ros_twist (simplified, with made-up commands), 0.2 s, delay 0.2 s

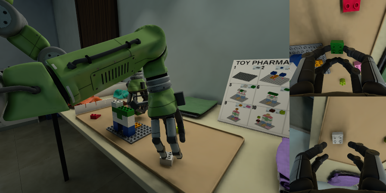R 383 -255 819, 11 -21 -97, 88 47 0, 53, tips 19 -35 147, 18 34 146, -18 35 146, -18 -35 146. L 518 43 806, -1 -14 -99, 100 -5 0, 25, tips 18 18 145, 18 -22 146, -18 -5 145, -18 4 146. Base. Camera 118 -455 1031, 63 74 -24, 75 -66 -3

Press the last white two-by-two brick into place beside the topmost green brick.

right_twist: {linear: {x: 0.000, y: 0.000, z: 0.000}, angular: {x: 0.00, y: 0.00, z: 0.00}}
right_gripper: {position: 0.053}
right_thumb: {thumb_x: 0.000, thumb_y: 0.000, thumb_z: 0.000}
right_index: {index_x: 0.000, index_y: 0.000, index_z: 0.000}
right_middle: {middle_x: 0.000, middle_y: 0.000, middle_z: 0.000}
right_ring: {ring_x: 0.000, ring_y: 0.000, ring_z: 0.000}
left_twist: {linear: {x: -0.117, y: -0.074, z: 0.165}, angular: {x: 0.00, y: -0.02, z: 0.12}}
left_gripper: {position: 0.010}
left_thumb: {thumb_x: 0.000, thumb_y: 0.000, thumb_z: 0.000}
left_index: {index_x: 0.000, index_y: 0.000, index_z: 0.000}
left_middle: {middle_x: 0.000, middle_y: 0.000, middle_z: 0.000}
left_ring: {ring_x: 0.000, ring_y: 0.000, ring_z: 0.000}
cmd_vel: {linear: {x: 0.000, y: 0.000}, angular: {z: 0.00}}
